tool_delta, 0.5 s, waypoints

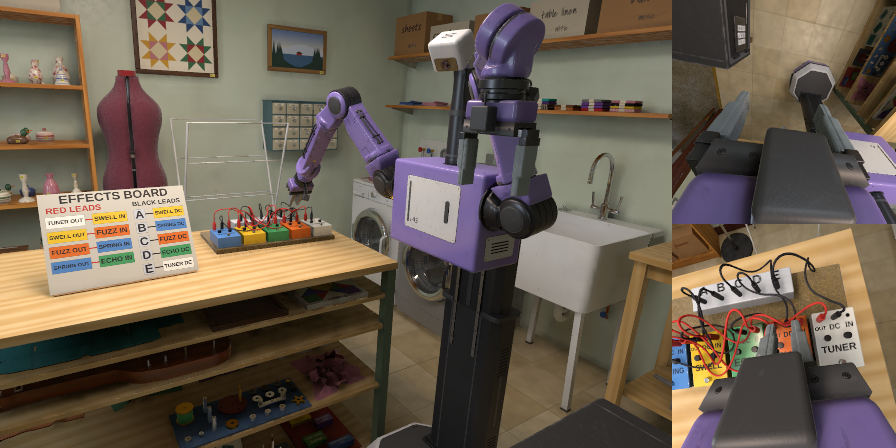R -162 395 1800, -31 77 56, 87 0 49, 22. L 246 110 685, 0 100 0, -52 0 86, 94. Base. Camera 1413, 1 26 97, 100 -3 0

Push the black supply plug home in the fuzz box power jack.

R516502525500500500495 L500500500 B500500500
